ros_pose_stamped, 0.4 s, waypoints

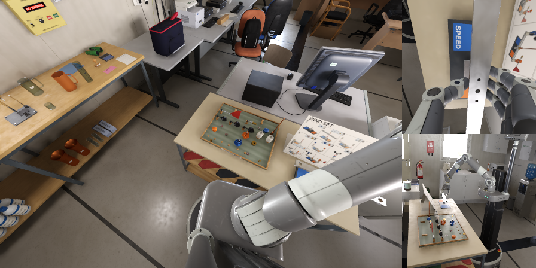R 371 -514 126, 8 -4 -100, 96 -26 9, 34, tips 0 -10 174, 30 47 179, 0 47 179, -30 47 179. Base. Camera 8 174 925, 52 14 -85, 25 -97 0
pose: {position: {x: 0.3713, y: -0.5143, z: 0.1258}, orientation: {x: 0.795, y: 0.605, z: 0.021, w: 0.039}}
gripper: {position: 0.0336}
thumb: {thumb_x: 0.0000, thumb_y: -0.0097, thumb_z: 0.1737}
index: {index_x: 0.0303, index_y: 0.0472, index_z: 0.1786}
middle: {middle_x: 0.0000, middle_y: 0.0472, middle_z: 0.1786}
ring: {ring_x: -0.0303, ring_y: 0.0472, ring_z: 0.1787}
base: {forward: 0.0000, left: 0.0000, turn_left: 0.000}

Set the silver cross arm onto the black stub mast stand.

pose: {position: {x: 0.3656, y: -0.4988, z: 0.1237}, orientation: {x: 0.795, y: 0.606, z: 0.019, w: 0.038}}
gripper: {position: 0.0187}
thumb: {thumb_x: 0.0000, thumb_y: 0.0130, thumb_z: 0.1607}
index: {index_x: 0.0303, index_y: 0.0305, index_z: 0.1763}
middle: {middle_x: 0.0000, middle_y: 0.0305, middle_z: 0.1763}
ring: {ring_x: -0.0303, ring_y: 0.0305, ring_z: 0.1762}
